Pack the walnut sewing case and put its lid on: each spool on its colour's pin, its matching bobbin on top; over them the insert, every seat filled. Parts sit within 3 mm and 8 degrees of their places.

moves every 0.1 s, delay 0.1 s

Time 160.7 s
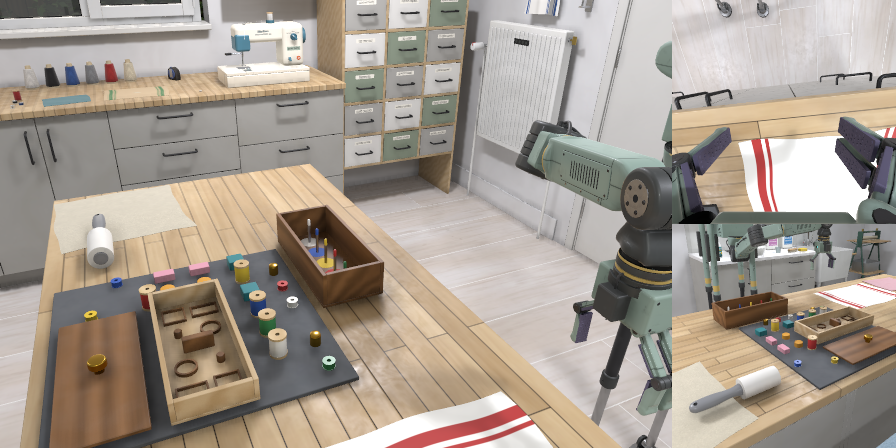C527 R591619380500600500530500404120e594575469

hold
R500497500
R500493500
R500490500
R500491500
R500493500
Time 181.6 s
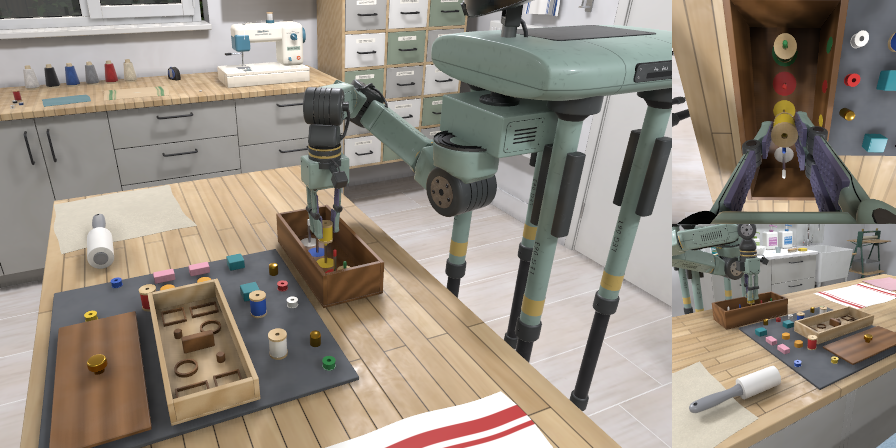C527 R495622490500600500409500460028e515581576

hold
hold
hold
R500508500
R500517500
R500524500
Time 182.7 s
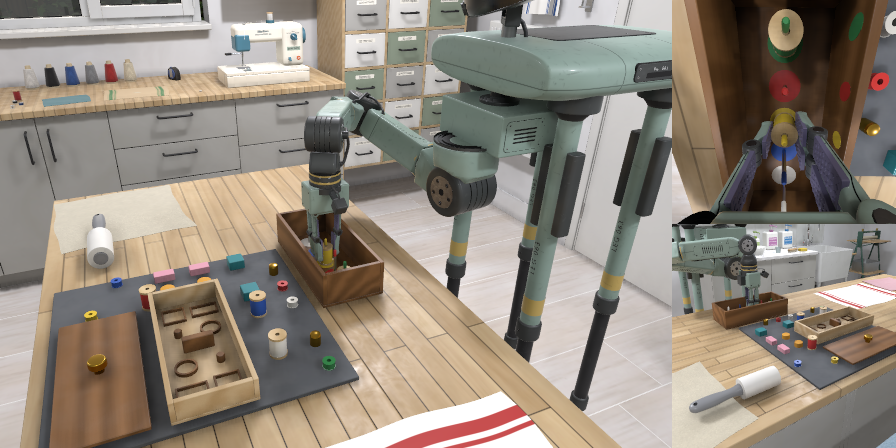C527 R495636490500600500409500460028e514587578

hold
R500500500
hold
hold
hold
R500500500500500500512
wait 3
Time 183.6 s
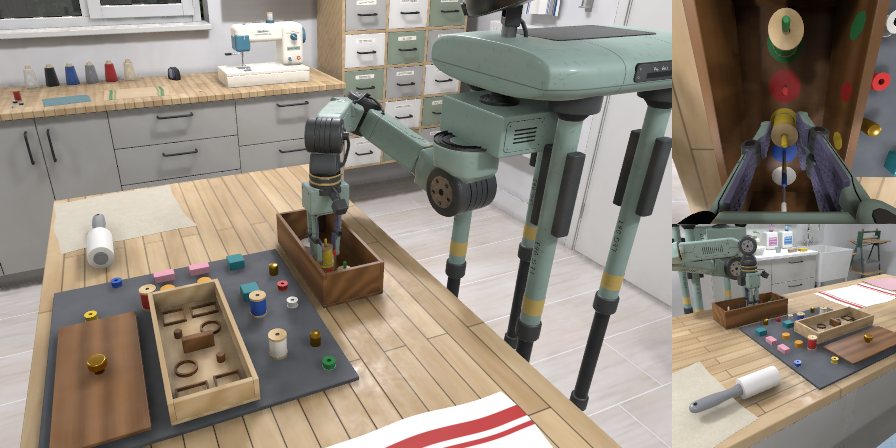C527 R495636490500600500409500460030e514587578

hold
hold
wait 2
R500492500
R500482499
R499471498
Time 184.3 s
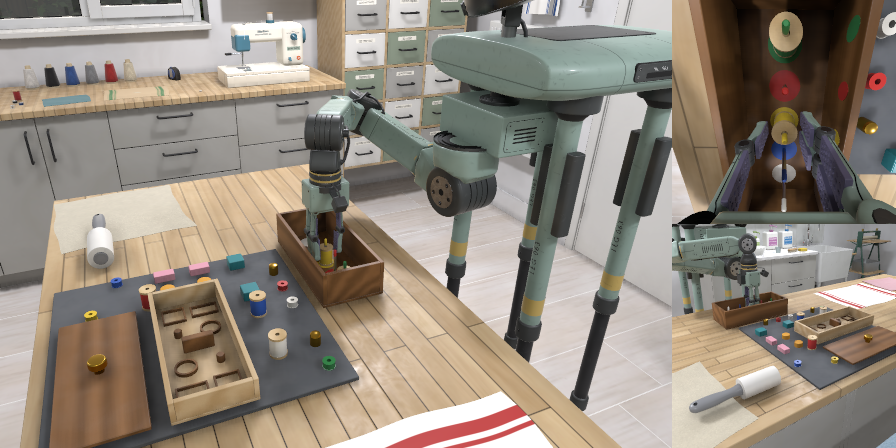C527 R495633490500600500409500460040e514586578

R497465495
R489468484
R481477472
R475490463
R472501458
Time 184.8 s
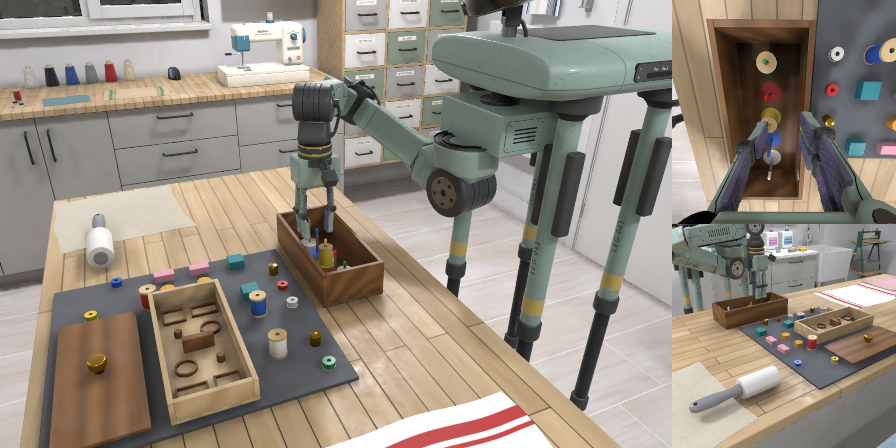C527 R489618481500600500409500460040e509577570

R472505457
R471505457
R471505456
R471506457
R474507461
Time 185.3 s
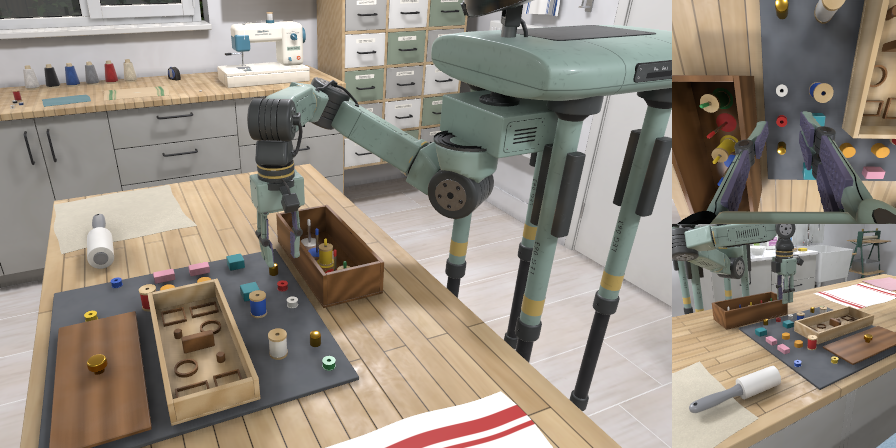C527 R474620458501600500409501460040e493573547

R477508466
R485511478
R493513490
R498509497
hold
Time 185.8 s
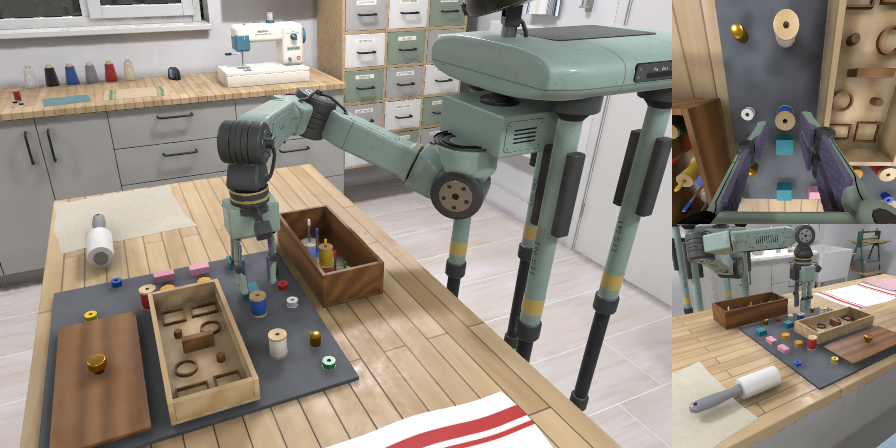C527 R466625445501600500409501460040e486575532

R500501500
hold
hold
R500506500500500500503
R500512500
R500517500
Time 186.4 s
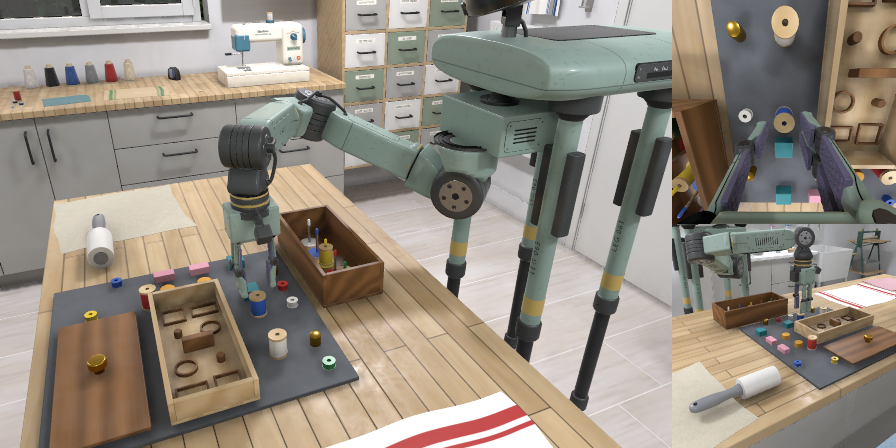C527 R466627445500600500409500460041e486576533

R499519500
R499516500
R500512500
R501507500
hold
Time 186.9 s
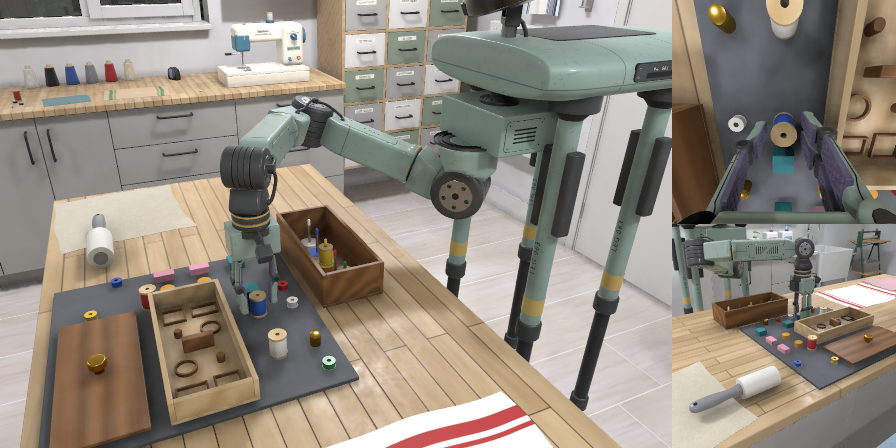C527 R466636445500600500409500460043e485580533

hold
hold
R500499500500500500478
hold
hold
hold
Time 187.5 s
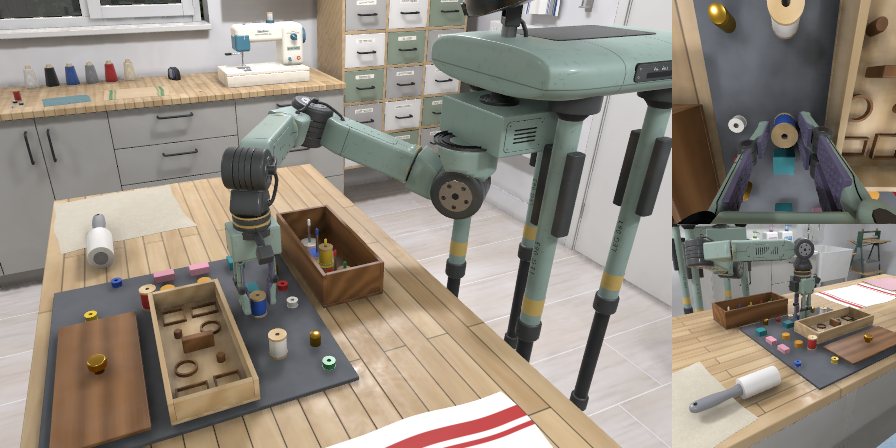C527 R466636445500600500409500460032e485580533

hold
hold
hold
R500500500500500500504
hold
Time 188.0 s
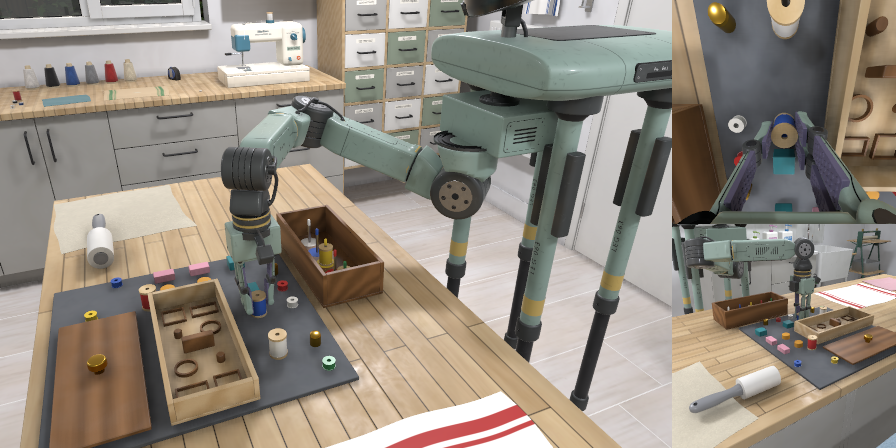C527 R466636445500600500409500460028e485580533

hold
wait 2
R500492501
R502483504
R507476515
R512474526
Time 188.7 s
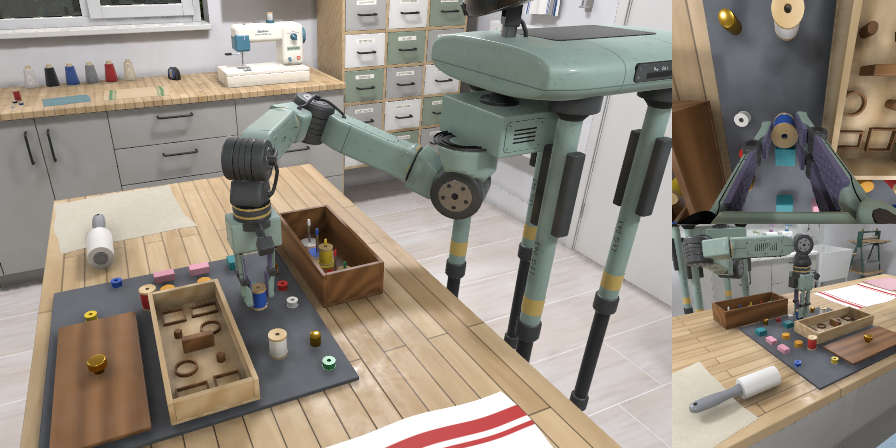C527 R466631446500600500409500459028e485578534

R515473536
R518475540
R519479543
R520482545
R521487547
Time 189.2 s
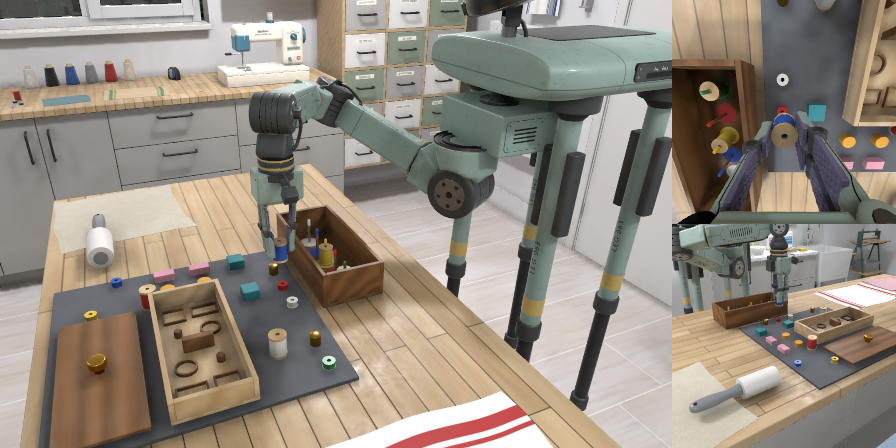C527 R475618467499600499409499460028e496573552

R521491548
R521495548
R521499548
R520504545e539508534
R517508538e542499529
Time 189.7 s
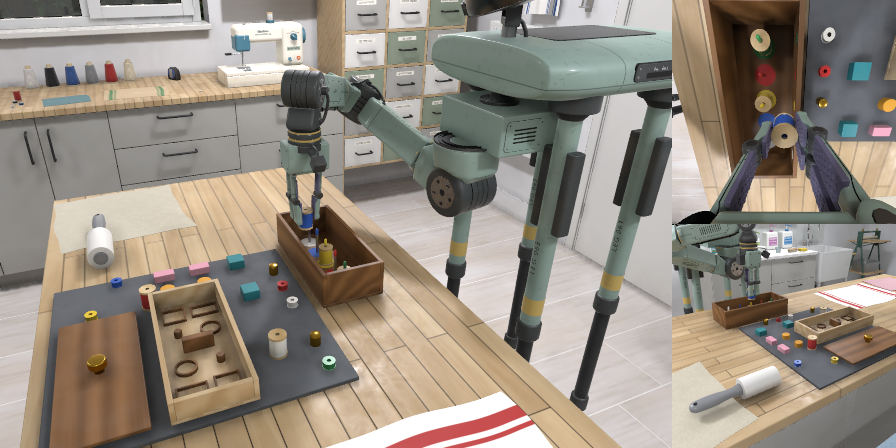C527 R486614493499600499409499460028e513578573

R510512523e528499517
R505514510
R501509502
R500503501
hold
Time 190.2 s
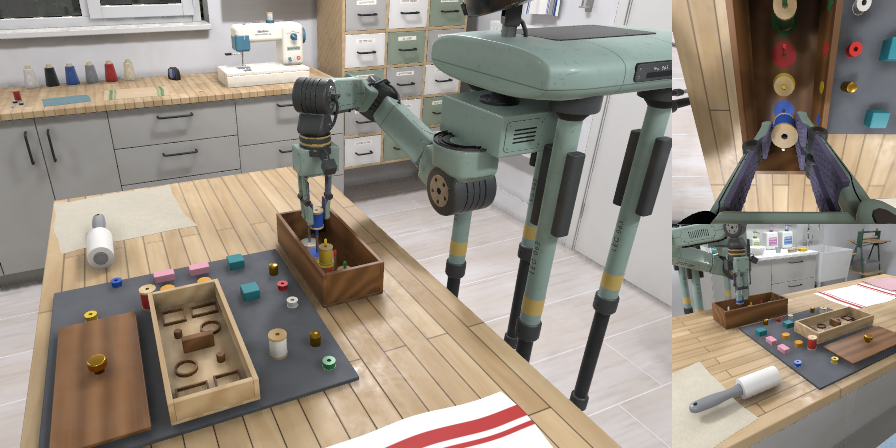C527 R490620501500600500409500459028e525579582

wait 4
R500501500
R500502500
R500504500
R500504500
R500504500
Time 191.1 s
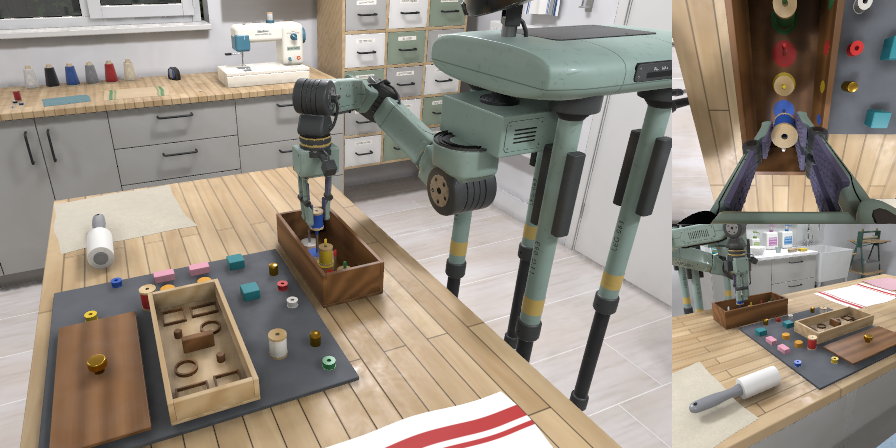C527 R490621501500600500409500460028e525579582

R501505500
R501504500
hold
hold
hold
R500508500
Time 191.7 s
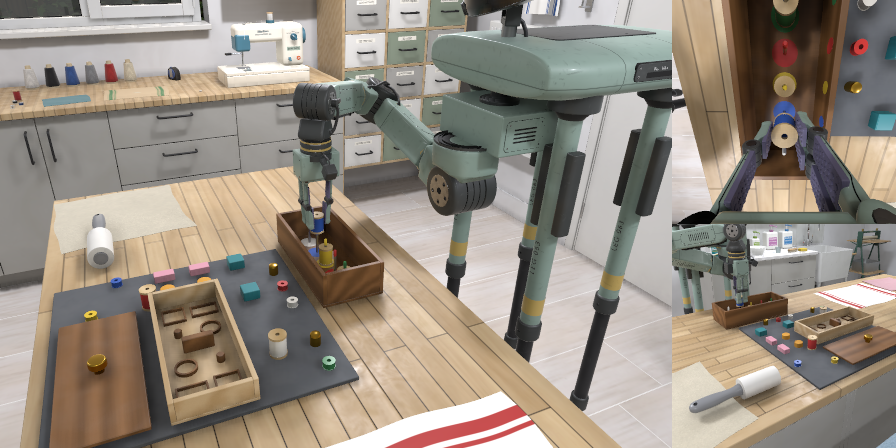C527 R490622501500600500409500460028e525580583

R500517500
R500524500
R500526500
R500521500
R500515500
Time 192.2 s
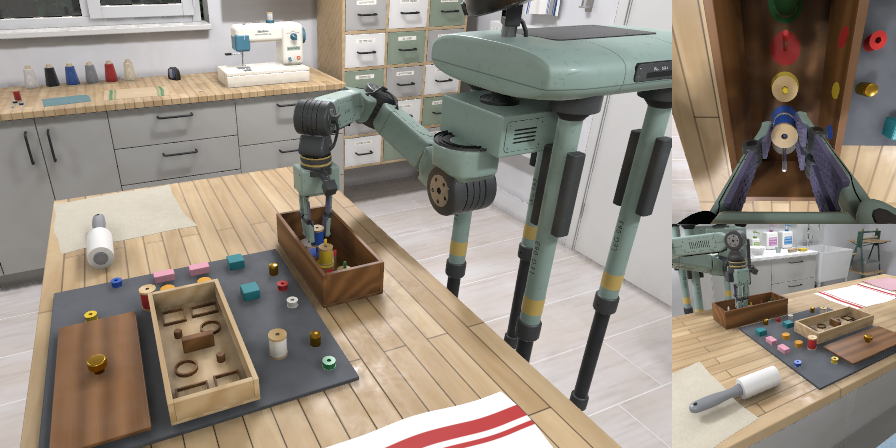C527 R490630501500600500409500460028e524585584

R500508500
hold
hold
R500501500500500500512
hold
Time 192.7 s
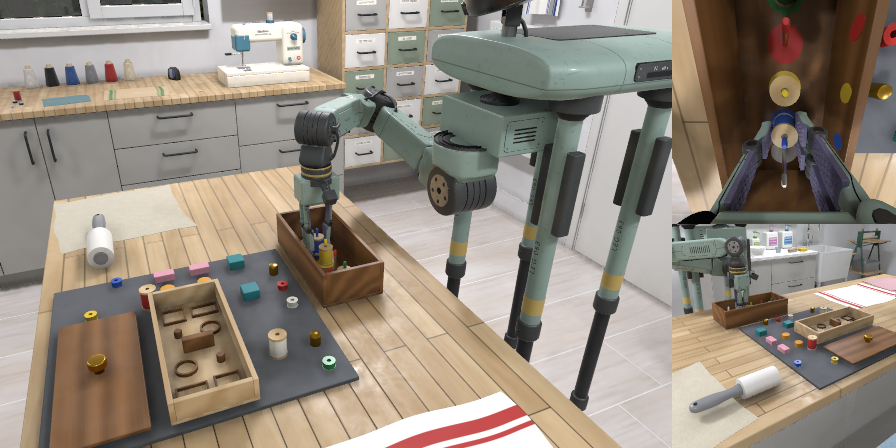C527 R490636501500600500409500460028e524587584

hold
hold
hold
hold
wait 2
R500490500
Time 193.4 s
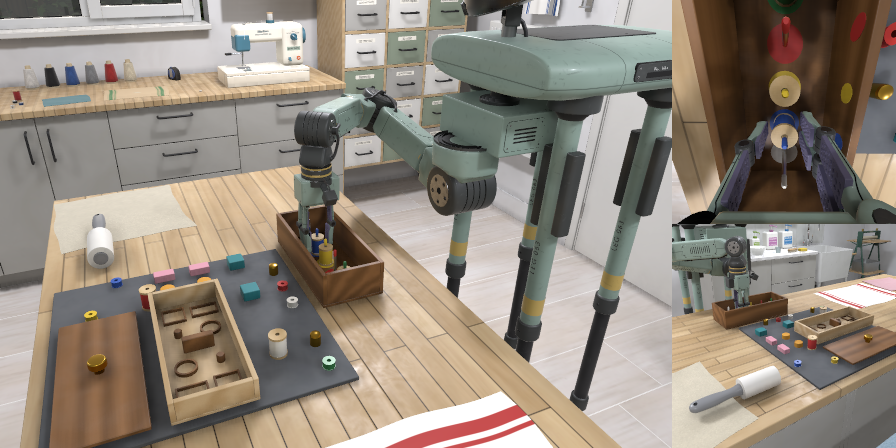C527 R490636501500600500409500460040e524587584

R500480499
R500468496
R499462491
R496469476
R493480461e472473470
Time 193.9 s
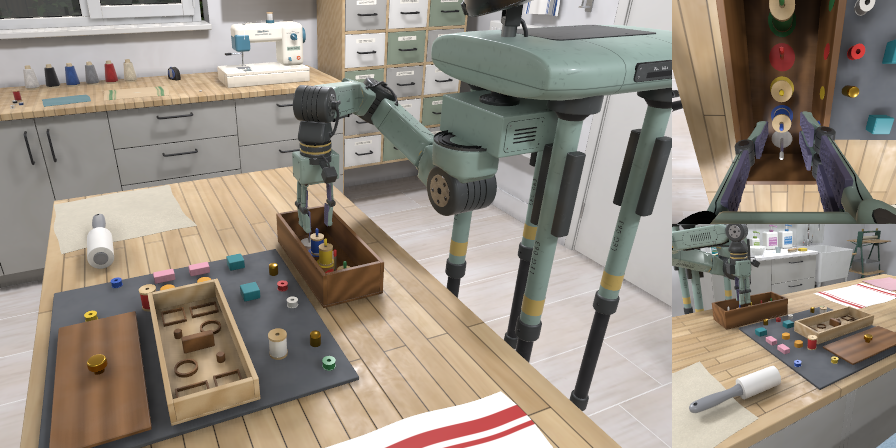C527 R490623500500600500409500460040e523580582

R492492450
R492499446
R491503444e455499455
R491504445e458505454
R491504444
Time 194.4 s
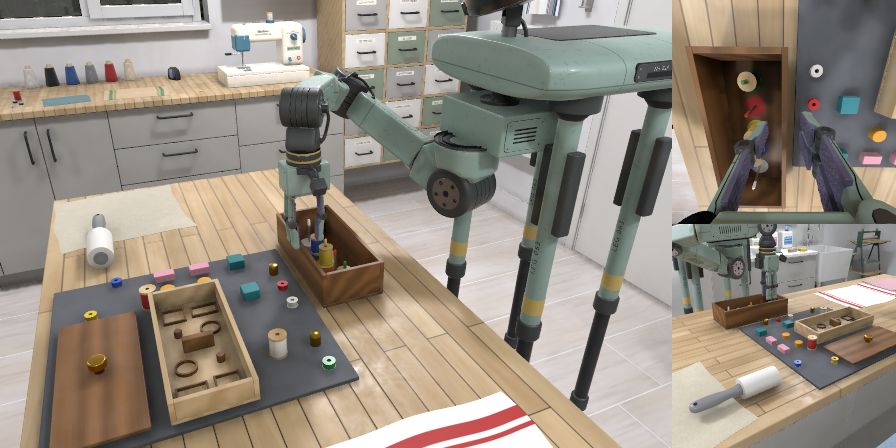C527 R486619471500600500409501459040e504571561

R491503445e469502450
R491503445e469510448
R491504445e475508448
R491504446
R491503446
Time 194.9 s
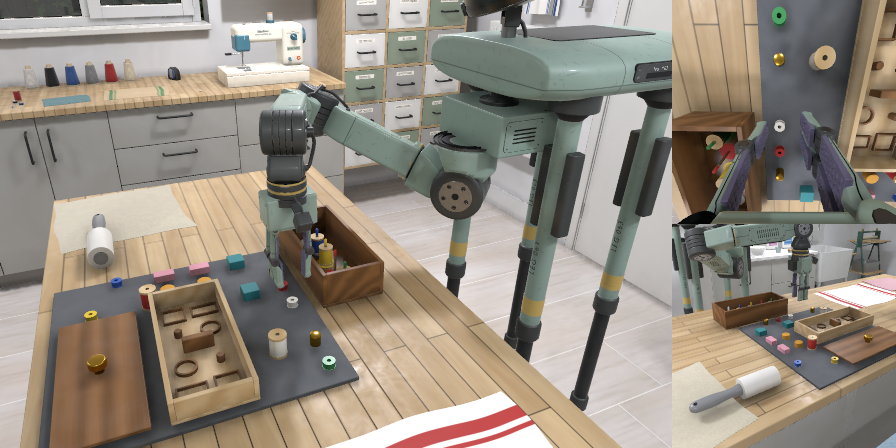C527 R481620440501600501409501460040e487573532

R492504449
R493506455
R495511469
R497514485
R498510496
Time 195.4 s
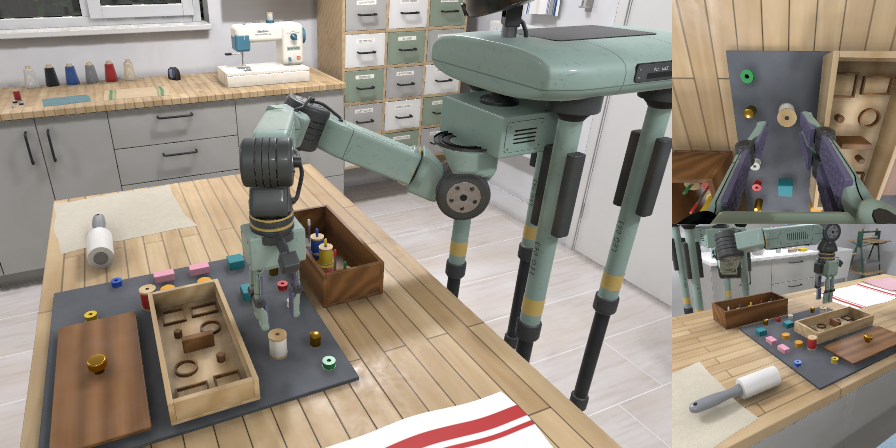C527 R478624418501600501409501460040e483573508

hold
hold
hold
hold
R499505500500500500503
R499511500
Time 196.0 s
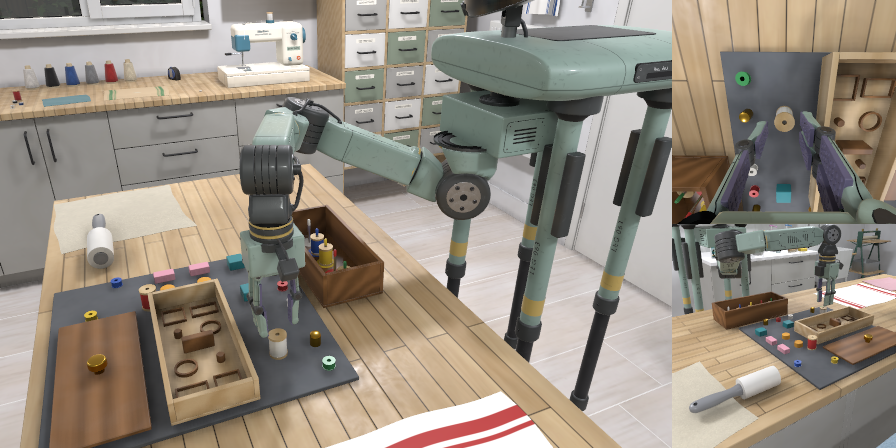C527 R478626418500600500409500460040e482575507

R500517500
R500520500
R500517500
R500513500
hold
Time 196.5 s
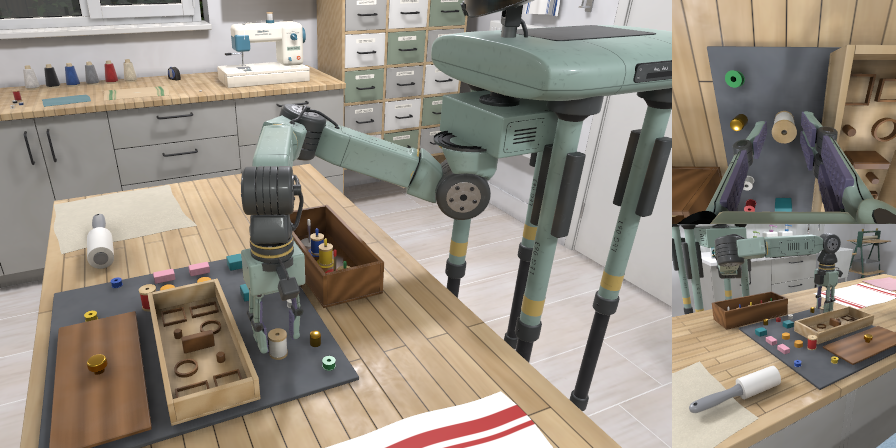C527 R478634418500600500409500460043e481578508

R500502500
R500500500
hold
R500500500500500500478
hold
hold
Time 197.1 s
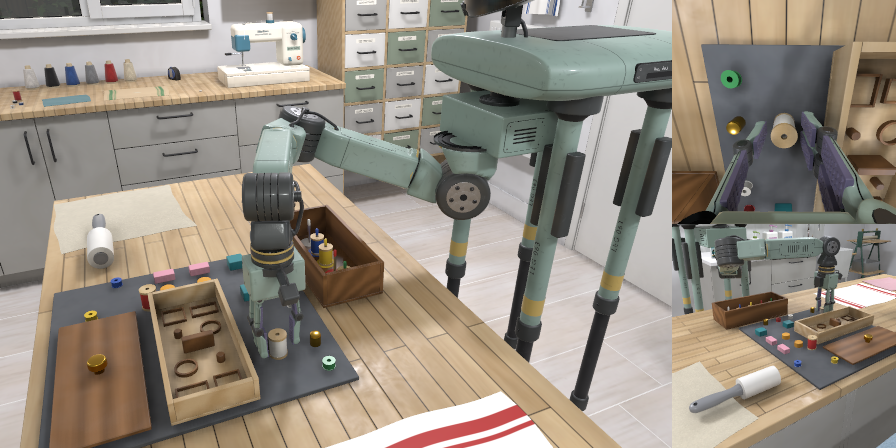C527 R478636418500600500409500460042e481579508

hold
hold
hold
hold
hold
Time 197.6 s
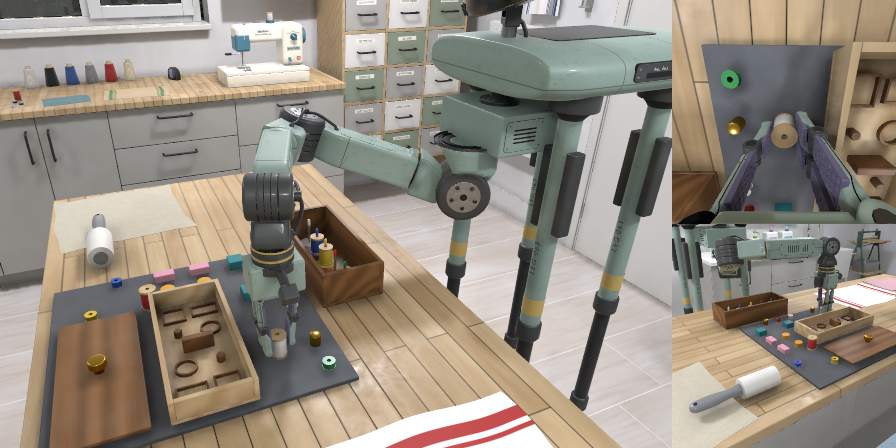C527 R478636418500600500409500460028e481579508

R500500500500500500504
hold
hold
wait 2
R500492502
R500484505
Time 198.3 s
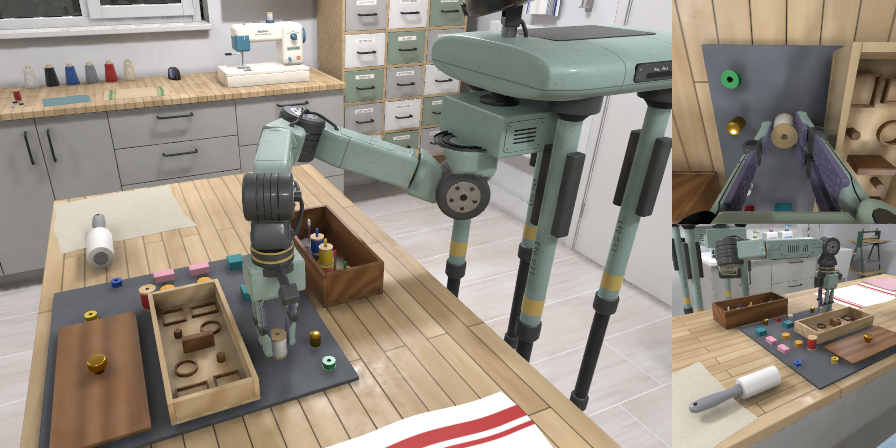C527 R478636418500600500409500460028e481579508

R501479517
R503478530
R504479541
R504481547
R504483549
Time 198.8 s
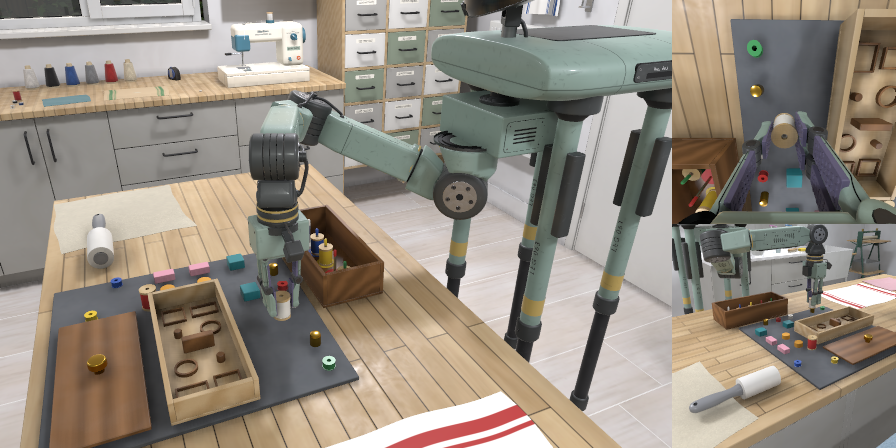C527 R479625429499600499408499460028e484574520

R504485549
R504487550
R505488550
R505490551
R505492552
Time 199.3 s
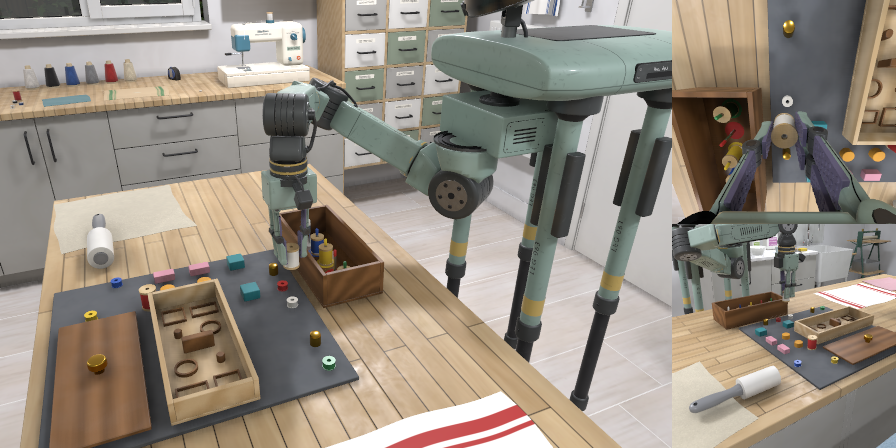C527 R481616459499600499409499460028e492573545

R504495553
R504497551
R505498551e534504539
R505499551e541498538
R505500551e542502534
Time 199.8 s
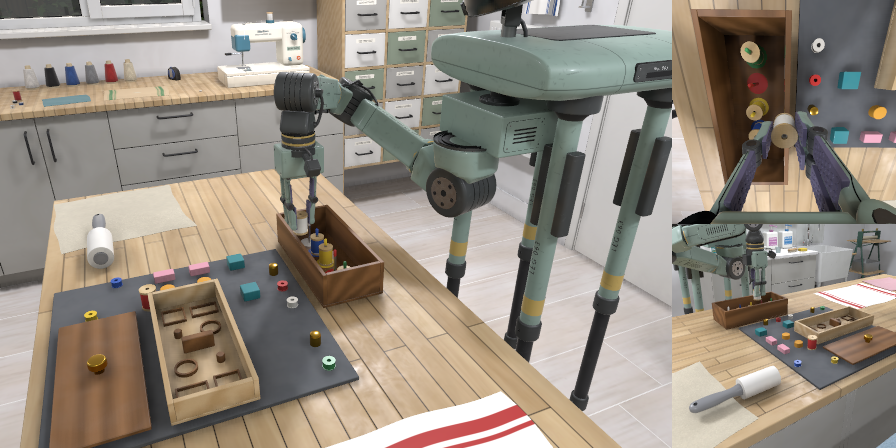C527 R483614487500600499409499460028e507577569

R504501552e547500532
R504504546e542502526
R504507539e538500520
R502512524e528496511
R500514511e514497505
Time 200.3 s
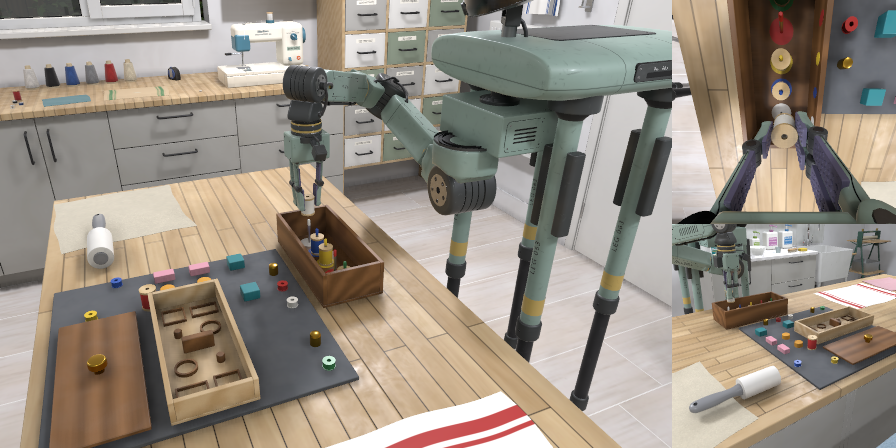C527 R485616512500600500409500460028e530578585

R500509502
R500503500
hold
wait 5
R500501500
R501503500
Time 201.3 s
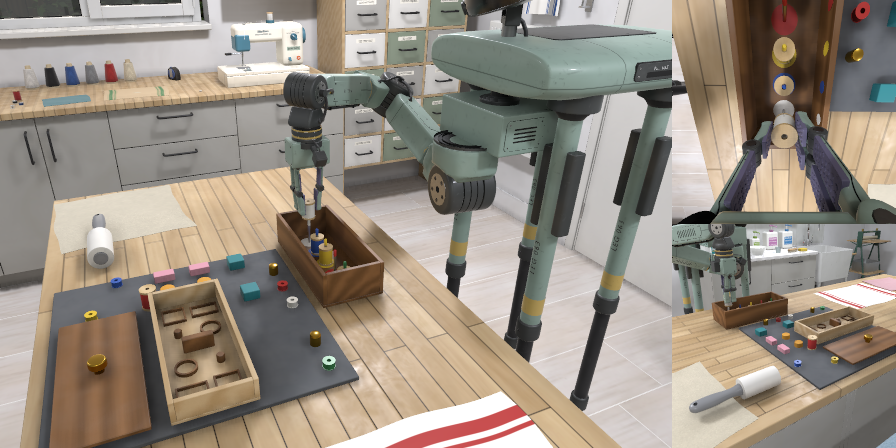C527 R485620513500600500409500460028e534578586

R501504500
R500505501
R500505501
R500503500
hold
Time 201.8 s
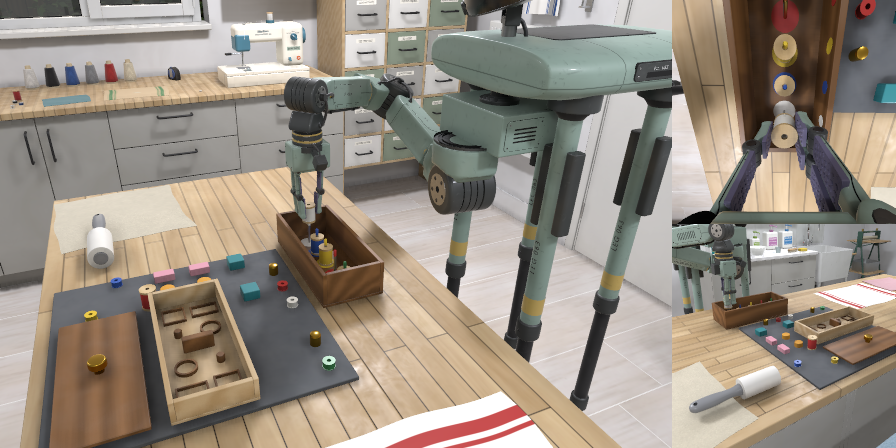C527 R485622513500600500409500460028e534579587

hold
R500500500
hold
R500505500
R500512500
R500520500
R500525500
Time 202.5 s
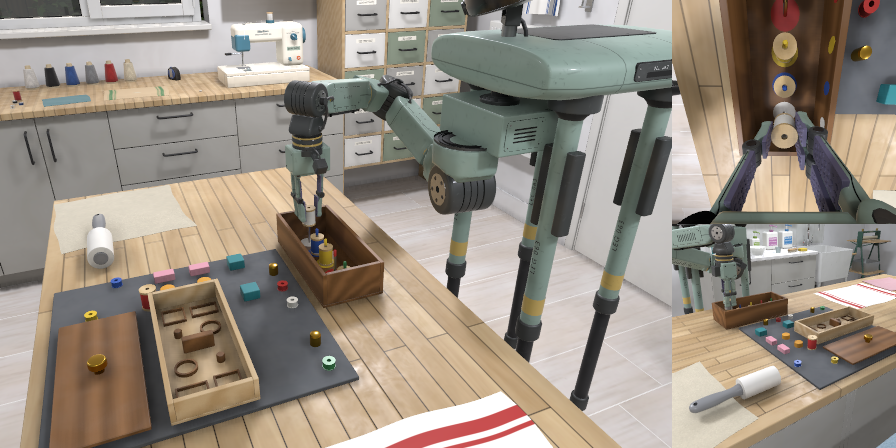C527 R485625513500600500409500460028e534580587

R500524500
R500519500
R501511500
hold
R500501500
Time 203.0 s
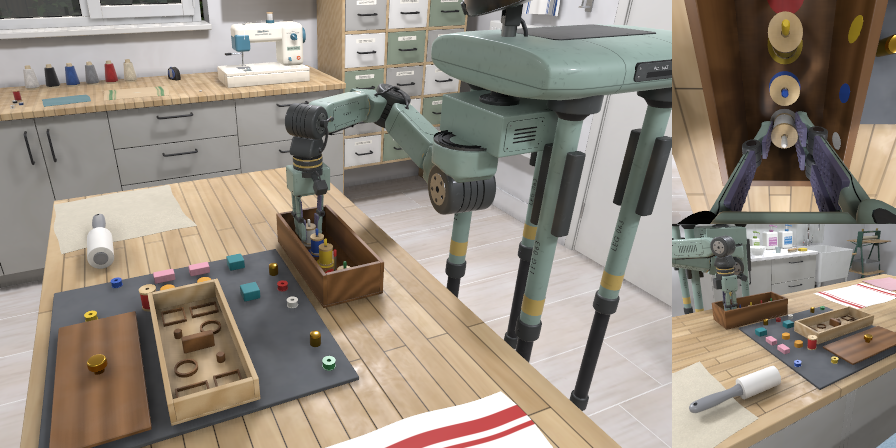C527 R485636513500600500409500460028e534585589

hold
hold
R500500500
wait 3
R500500500500500500512
hold
hold
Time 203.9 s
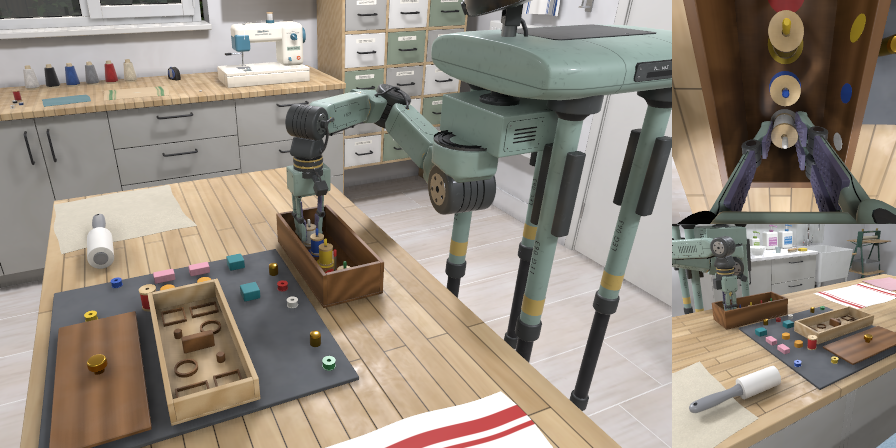C527 R485636513500600500409500460030e534585589

hold
hold
hold
R500490500
R500480499
R498469498
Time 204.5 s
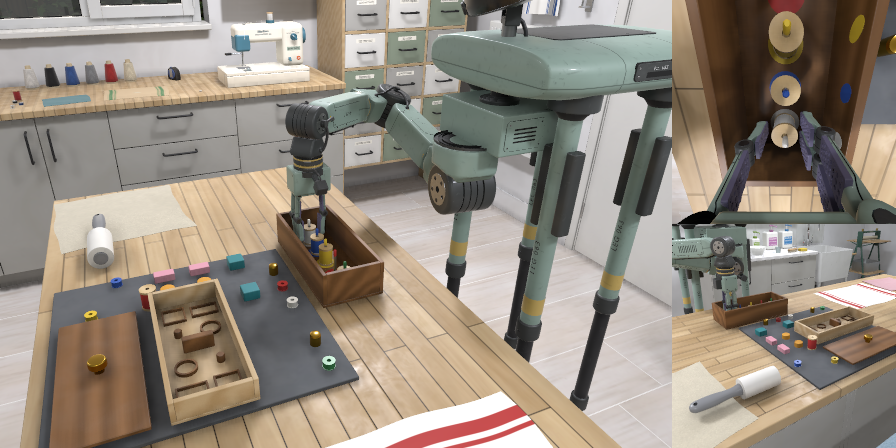C527 R485634513500600500409500460040e534585588

R494463495
R483468485500501500500
R471480475500502499500
R463492467500503499500
R460502465500503500500
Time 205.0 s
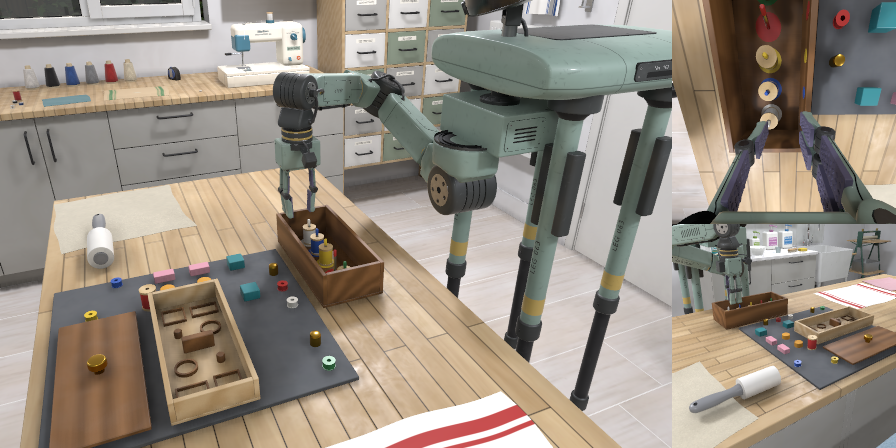C527 R480619508500600500408500461040e525576581

R459506464500503501500
R458506464500503501500
R459506464500503501500
R459506464500503501500
R459506465500503502500
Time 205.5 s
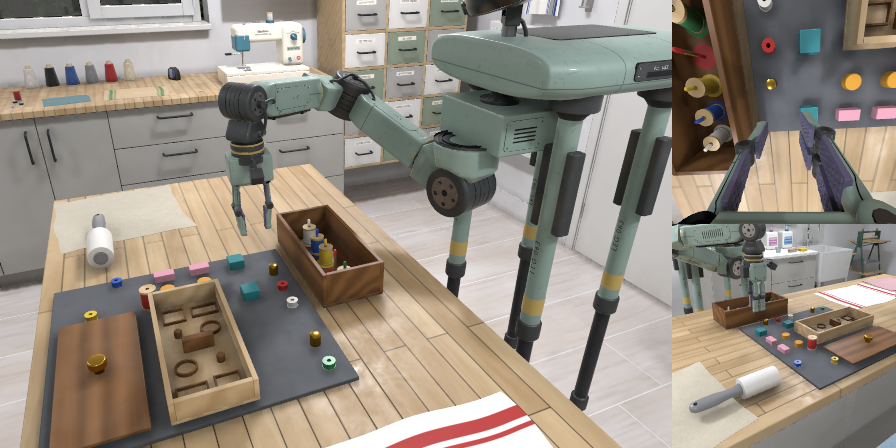C527 R456620487501600500406501466040e504573562

R458506464500503502500
R459506463499503501500
R459506464499503501500
R459507465500503501500
R459507465500503502500
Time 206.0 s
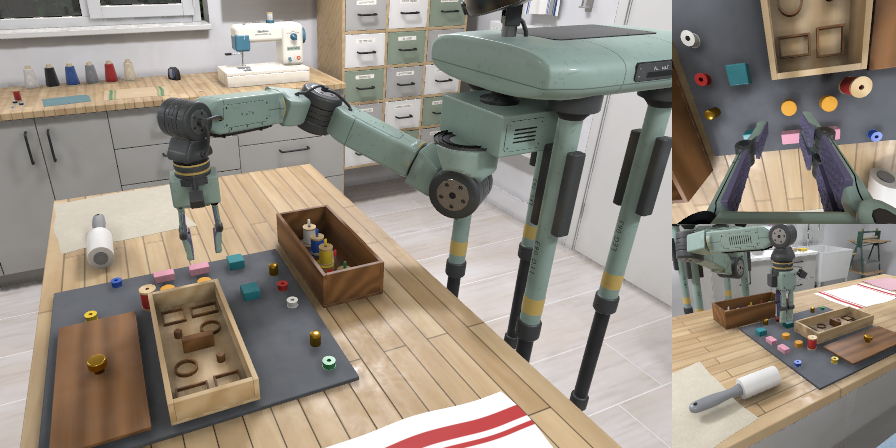C527 R435623467502600500404501472040e488575539

R462506467500502502500
R466505471500502502500
R476504479
R484503487500501501500
R491502494500501501500
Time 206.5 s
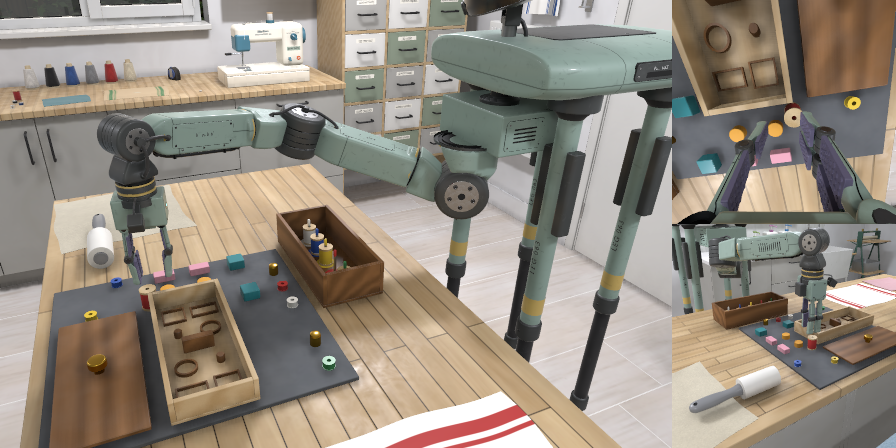C527 R417625451501600500403501476040e481580512

hold
hold
hold
hold
hold
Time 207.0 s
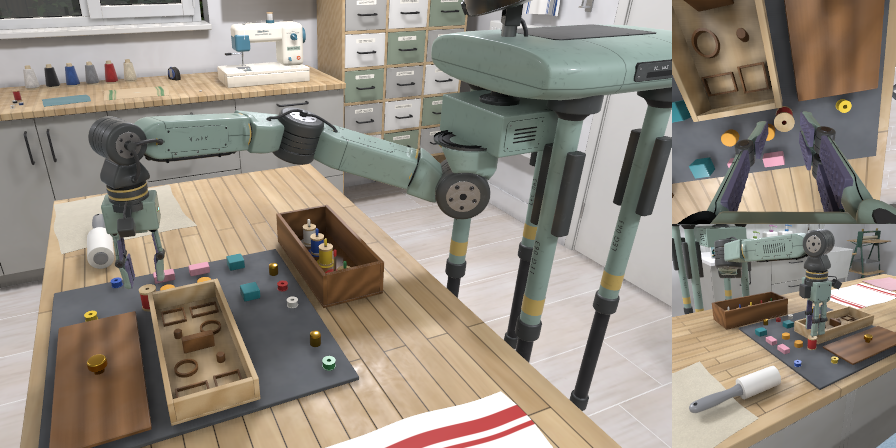C527 R414626450500600500403500477040e480581509

R500505500500500500503
R500511501
R500517501
R500520500
R499517500
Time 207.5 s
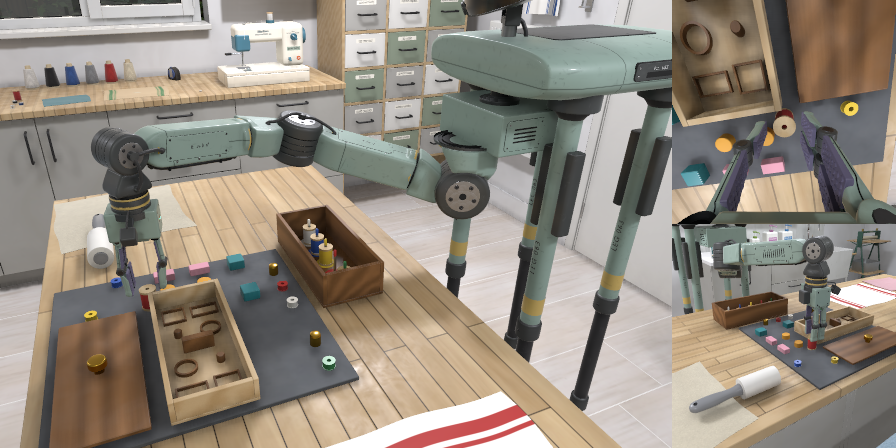C527 R414631450500600500403500476043e480582511

R500513500
R500506500
hold
hold
R500500500500500500478
hold
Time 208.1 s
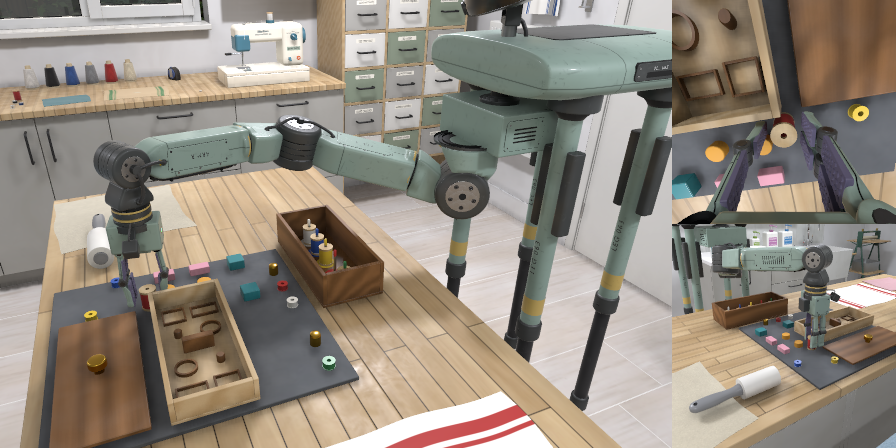C527 R414636450500600500403500477043e479585512

hold
hold
hold
hold
hold
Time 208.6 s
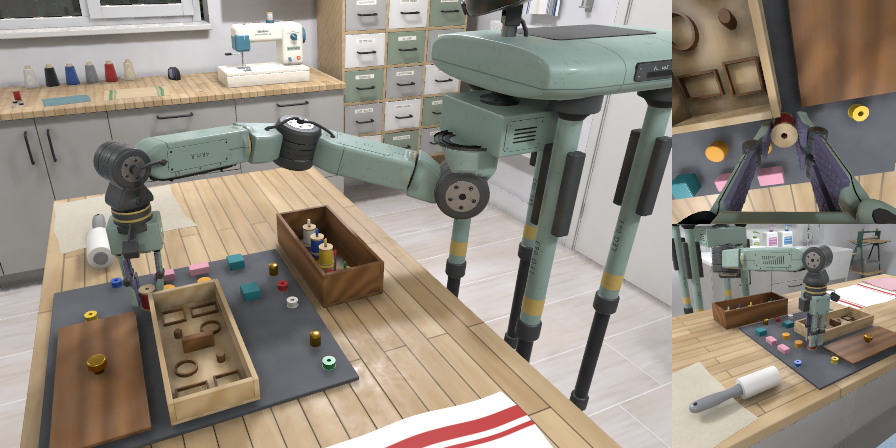C527 R414636450500600500403500477028e479585512

R500500500500500500504
hold
hold
hold
hold
R500491500
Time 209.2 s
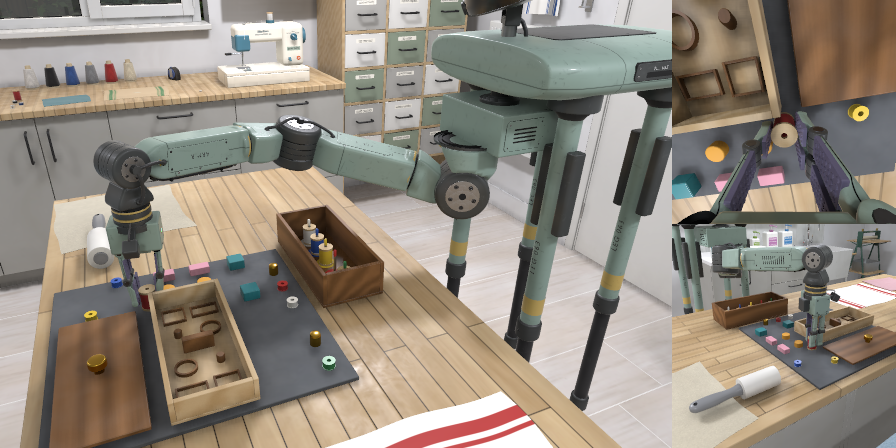C527 R414636450500600500403500477028e479585512

R501481500
R505470501
R512466504
R525470509500498500500
R537480513
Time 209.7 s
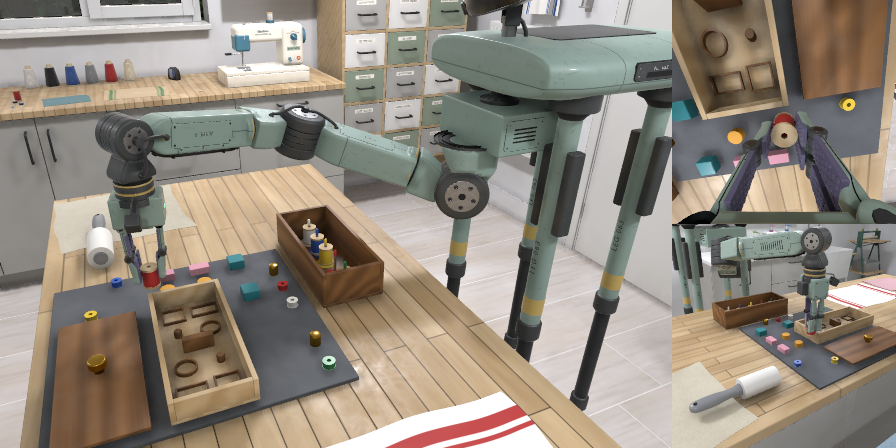C527 R418622451500600500403500476028e481579512

R545489515500497499500
R549494516500497499500e515486541
R549497516500497499500
R550497516500497498500
R551497516500497498500
